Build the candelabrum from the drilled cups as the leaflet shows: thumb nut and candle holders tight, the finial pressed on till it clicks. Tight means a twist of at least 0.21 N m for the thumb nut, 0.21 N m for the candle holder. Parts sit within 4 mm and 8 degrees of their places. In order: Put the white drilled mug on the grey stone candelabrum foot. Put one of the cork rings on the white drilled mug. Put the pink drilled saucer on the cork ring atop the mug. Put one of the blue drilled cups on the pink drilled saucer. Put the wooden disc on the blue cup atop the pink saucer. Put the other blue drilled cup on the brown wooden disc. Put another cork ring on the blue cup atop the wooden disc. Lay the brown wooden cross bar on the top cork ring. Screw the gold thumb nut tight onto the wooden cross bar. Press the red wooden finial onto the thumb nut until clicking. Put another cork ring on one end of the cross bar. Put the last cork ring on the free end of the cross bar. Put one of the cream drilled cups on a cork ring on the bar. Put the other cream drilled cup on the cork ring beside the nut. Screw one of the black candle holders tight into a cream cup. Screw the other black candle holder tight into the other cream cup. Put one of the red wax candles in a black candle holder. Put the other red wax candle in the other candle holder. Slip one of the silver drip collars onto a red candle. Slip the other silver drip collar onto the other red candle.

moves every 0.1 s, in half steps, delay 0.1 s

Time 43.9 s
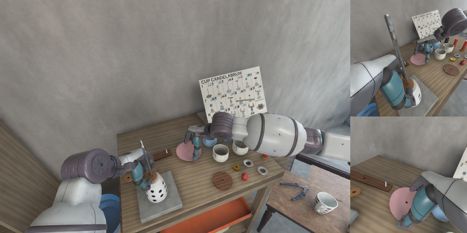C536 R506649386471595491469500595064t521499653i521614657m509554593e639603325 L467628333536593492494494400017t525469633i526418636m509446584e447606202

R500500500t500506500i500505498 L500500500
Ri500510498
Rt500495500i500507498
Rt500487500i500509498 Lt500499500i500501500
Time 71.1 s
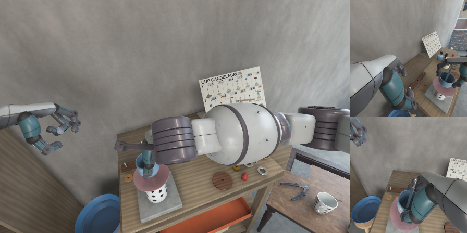C536 R469609334465593497495501600064t522515653i534599654m509600654e598584336 L412577335541591492480500402029t524476633i524408635m509446593e434566224

R501530498
R500512500
hold
hold
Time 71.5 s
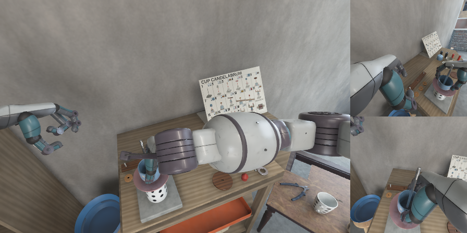C536 R469613334464593497495501600064t522515653i534599654m509600654e599587335 L412577335541591492480500402029t524476633i524408635m509446593e434566224

hold
R500500500t500509500i499495500m500495500
Rt501500500i500499500m500499500
Rt500499500i500501500m500501500
hold
Rt500500499i500501500m500501500
R501498498t500499500i500501500m500501500
R504490500t500496500i500506500m500505500
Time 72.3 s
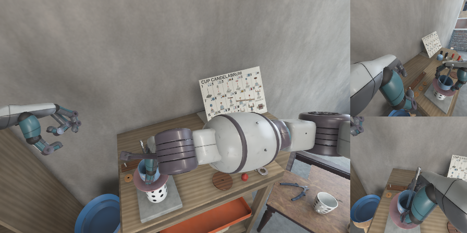C536 R469613334464593497495501600068t522512653i534600655m509601654e599587335 L412577335541591492480500402029t524476633i524408635m509446593e434566224

R509478500t500492500i500511500m500510500e502486508
R515460501t500493500i500511500m500510500e507476513
R520448501i500506500m500506500
R519452503m500501500
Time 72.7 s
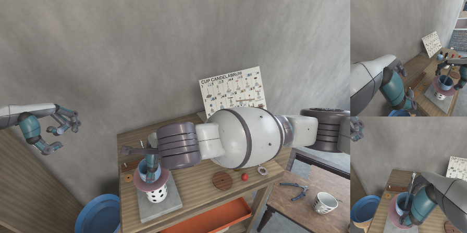C536 R471605334464593497495501600086t521505653i534612655m509612654e600583337 L412577335541591492480500402029t524476633i524408635m509446593e434566224

R513468500
R504484500
R500494500
hold
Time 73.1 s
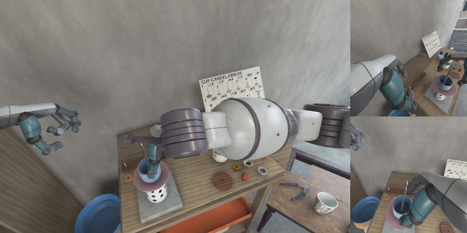C536 R473601334464593497495501600087t521504653i534612655m509611654e601582338 L413577335541591492480500402029t524476633i524408635m509446593e434566224

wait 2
Rt500498500i498502500m500493499
Rt500493501i495509501m498473489
Rt500487500i493510500m498449463
Rt500485499i492514498m500453446
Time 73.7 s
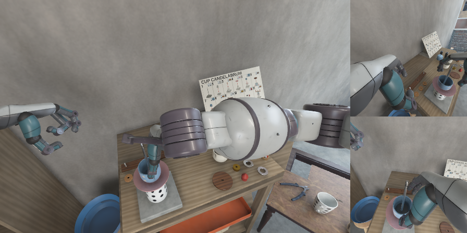C536 R473601334464593497495501600086t521502653i532615655m508601652e601582338 L413577335541591492480500402029t524476633i524408635m509446593e434566224

Rt500489498i492509497m501473452
hold
Rm501499491
hold
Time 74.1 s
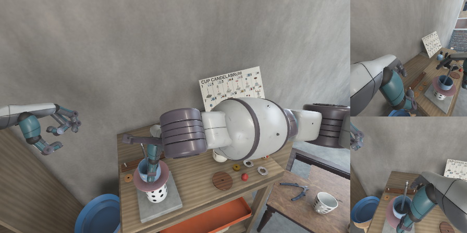C536 R473601334464593497495501600085t521487652i522629653m508555594e601582338 L412577335541591492480500402029t524476633i524408635m509446593e434566224

hold
R512506502501498498500t500505502i500496502
R528514506t500509501i500489502
R552528512502494496500t500512501i500485502e559504509
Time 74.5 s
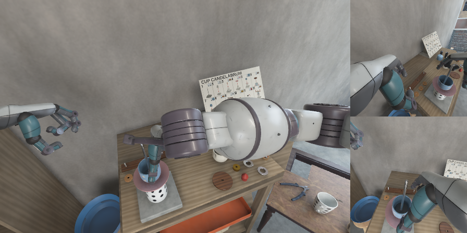C536 R475602334465594497494501600083t521488652i521627653m509555593e602582338 L412577335541591492480500402029t524476633i524408635m509446593e434566224

R573540516500492496500t500512501i500486501e583504510
R584546520500490496500i500489500e600504508
R589548520500490496500t500504499i500490500e606506502
R590548518501490494500t500501498i500491500e605502499
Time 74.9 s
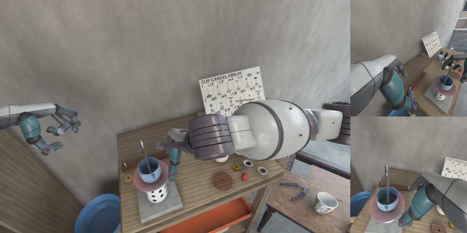C536 R492611338468595496488500599058t521502654i522608655m509555593e622583339 L413577335541591492480500402029t524476633i524408635m509446593e434566224

R590550518501490494500t500504499i500496500e605498495
R590550518501490494500t500508500i500497500e606492493
R591550521501490494500t500510500
R590550518499490493500t500502500i500495500m500500499
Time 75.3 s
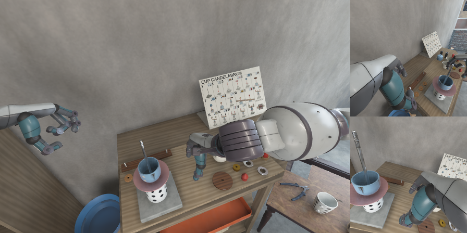C536 R510621341473596495481499598049t521509654i522602655m509555593e644582338 L412577335541591492480500402029t524476633i524408635m509446593e433566224

R590550518499490493500i500499500
R590550518501490494500t500501500i500501500e599476480
R590550518501490494500t500501500i500500499e597470479
R587548519500490496500t500509500i500493500m500500498e592470476
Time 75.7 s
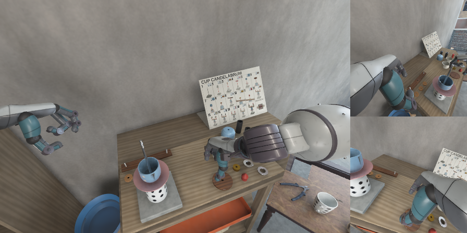C536 R529631345478597494474500597047t521510653i522601655m509555592e664578334 L412577335541591492480500402029t524476633i524408635m509446593e434566224

R582546516500490496500t500501500i500501500m500500501e581472475
R563536513500494496500i500502500
R540522510499496497500t500499500i500505500
R518510505t500501500
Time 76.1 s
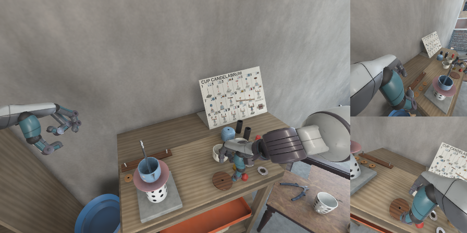C536 R542638347480598493469500595045t522512654i521601655m509555593e675574330 L413577335541591492480500402029t524476633i524408635m509446593e434566224

hold
hold
hold
R494512499
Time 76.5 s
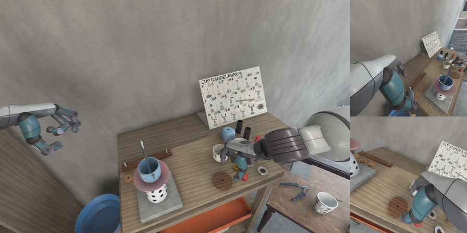C536 R543639348481598493469501595044t521513654i521602655m509555593e677573329 L412577335541591492480500402029t524476633i524408635m509446593e434566224

R487526495
R477544492
R474550493
R480550494
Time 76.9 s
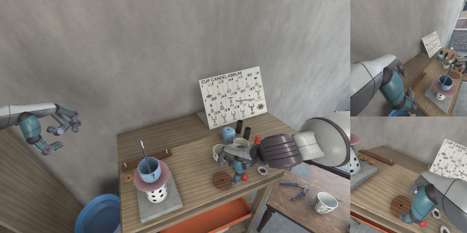C536 R539647347481598493469501595044t521514654i521602655m509555593e673578329 L412577335541591492480500402029t524476633i524408635m509446593e434566224

R488542496e483520498
R495530497502502501500e489512499
R496518498
hold
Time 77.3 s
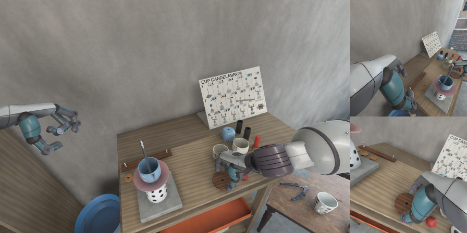C536 R538653346481598493469501595044t521514654i521602655m509555593e671581329 L412577335541591492480500402029t524476633i524408635m509446593e434566224

hold
R500502500
hold
Rt500501500i500498500
Rt500505500i500495500
hold
Ri500495500
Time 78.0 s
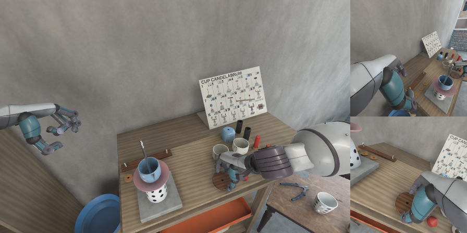C536 R537654346481598494470500595043t521515654i521601655m509555593e671582328 L413577335541591492480500402029t524476633i524408635m509446593e434566224

Rt500504500i500495500
Rt500504500i500495500
Rt500504500i500495500
Rt500504500i500499500
hold
Rt499505500
hold
Ri500499500
Rt500505500
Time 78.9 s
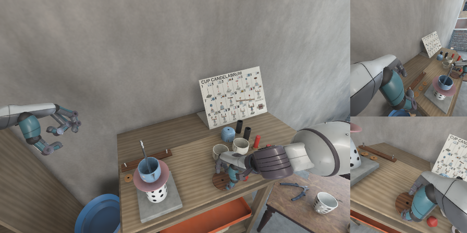C536 R537653346481598493469500595034t522522654i521598655m509555593e671582328 L413577335541591492480500402029t524476633i524408635m509446593e434566224

hold
R501502503t500501499
Rt500505499i501494500m500500498
Rt500510498i501489499m500499496
R500500500t500513498i501487498
R500498500m500500496
R500488500m500500496
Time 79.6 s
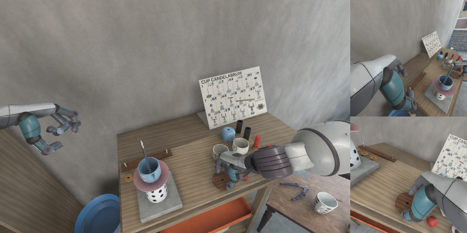C536 R538653346481598493470500595034t522521653i521598655m509554590e671582328 L412577335541591492480500402029t524476633i524408635m509446593e434566224

R500478500m500500496
R500470500
R500472500m500500496
R500482500
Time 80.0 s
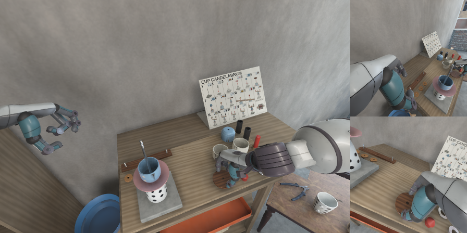C536 R538649346481598494470500595034t521521653i521598655m509554585e671580329 L412577335541591492480500402029t524476633i524408635m509446593e434566224

Rm500500496
hold
Rm500501497
R498496499
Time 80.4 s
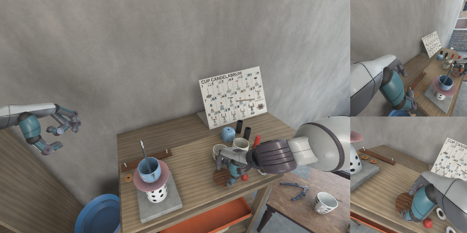C536 R538647346481598493470500595034t521521653i521598655m509554581e671580329 L412577335541591492480500402029t524476633i524408635m509446593e434566224

R498482499
R498462499
R489432499e492474514
R477410497e479472523
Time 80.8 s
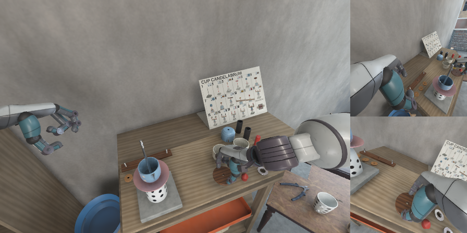C536 R537642346481598493469500595035t521521653i521598655m509555579e671579330 L412577335541591492480500402029t524476633i524408635m509446593e434566224

R455400492e454480530
R437410487e430494533
R423410486e414496534
R422410485e408492533
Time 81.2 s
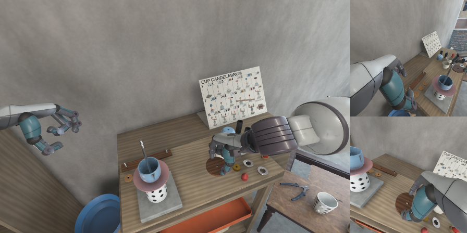C536 R525621344480598493470500595035t521521653i521598655m509555579e659575337 L412577335541591492480500402029t524476633i524408635m509446593e433566224

R423410484e404488531
R424412485e404484528
R423410486e403478525
R423412486e402474523
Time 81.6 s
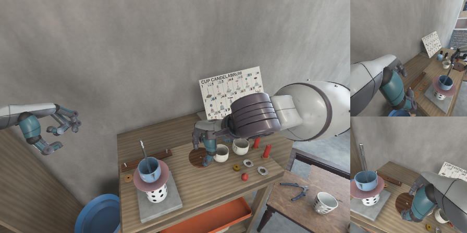C536 R512605341481598493469501595035t521521653i521598655m509555579e645573341 L413577335541591492480500402029t524476633i524408635m509446593e434566224

R424414485
R424412485
R424410485
R423410486e402456509
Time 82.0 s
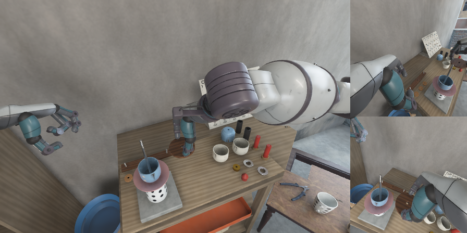C536 R494585338481598493469501595035t521521653i521598655m509555579e619566346 L412577335541591492480500402029t524476633i524408635m509446593e434566224

R424412485e404450506
R424412485e404448501
R424412485e407448496
R426422486
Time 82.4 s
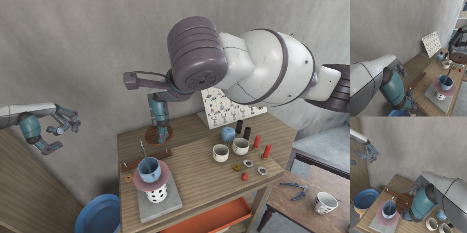C536 R481569335481598493469501595035t521521653i521598655m509555579e605558347 L412577335541591492480500402029t524476633i524408635m509446593e434566224

R438466489
R453520491
R477550497
R493546501
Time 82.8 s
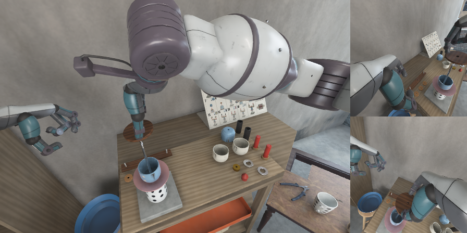C536 R468566333481598493469501595035t521521653i521598655m509555579e590554344 L412577335542591492480500402029t524476633i524408635m509446593e434566224

R501526503
hold
hold
hold
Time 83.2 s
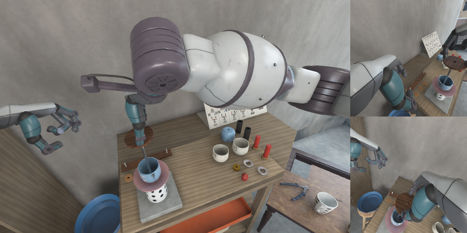C536 R469570334481598493469501595035t521521653i521598655m509555579e591556344 L413577335541591492480500402029t524476633i524408635m509446593e434566224

R500502500
hold
hold
R502500501
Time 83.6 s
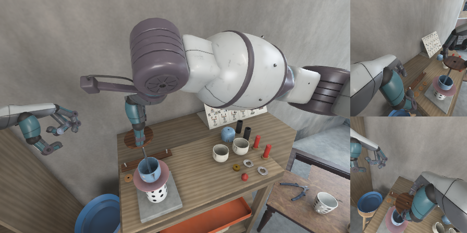C536 R469570334481598493469501595035t521521653i521598655m509555579e591557344 L412577335541591492480500402029t524476633i524408635m509446593e434566224

hold
hold
hold
R500506500501500503500
R500510500500500504500
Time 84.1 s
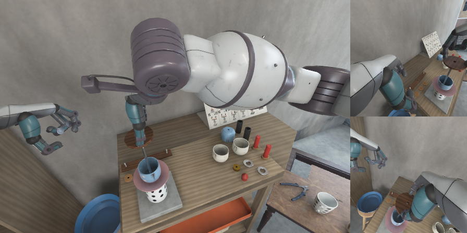C536 R469570334480598493469501595035t521521653i521598655m509555579e591557344 L412577335541591492480500402029t524476633i524408635m509446593e434566224

R502516501500500504500
R502514501500500504500
R500516500e511504501
R500512500
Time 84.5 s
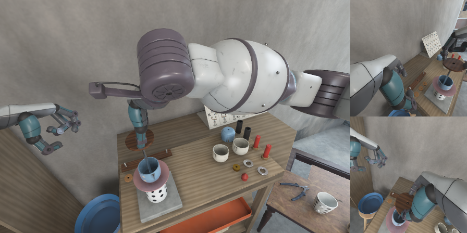C536 R469573334477597493469499595035t521521653i521598655m509555579e593559344 L413577335541591492480500402029t524476633i524408635m509446593e434566224

R500506500
hold
hold
hold
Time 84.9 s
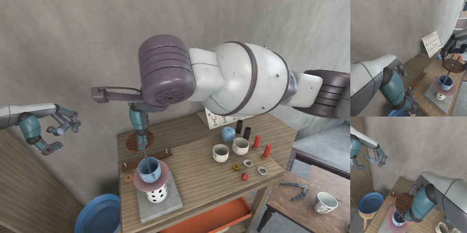C536 R469574334477597493469499595035t521521653i521598655m509555579e594559344 L412577335541591492480500402029t524476633i524408635m509446593e434566224

hold
hold
hold
R501498498
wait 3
R498512499
R498526499501500498500
R501550498
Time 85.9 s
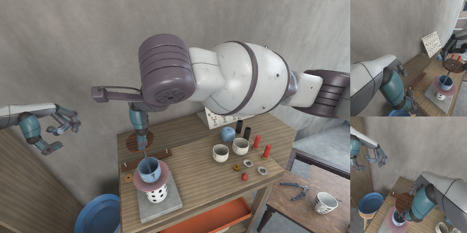C536 R469575334477597493469499595035t521521653i521598654m509555579e594560344 L412577335541591492480500402029t524476633i524408635m509446593e434566224

R500564500
R500576500e514538494
R500576500e514536494
R501574498e515534492
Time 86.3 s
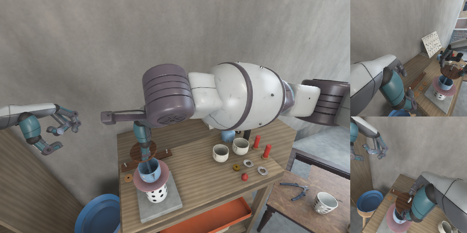C536 R469587334478597494469499595035t521521653i521598654m509555579e595566343 L412577335541591492480500402029t524476633i524408635m509446593e434566224

R501568498e514532491
R500550500
R500534500
hold
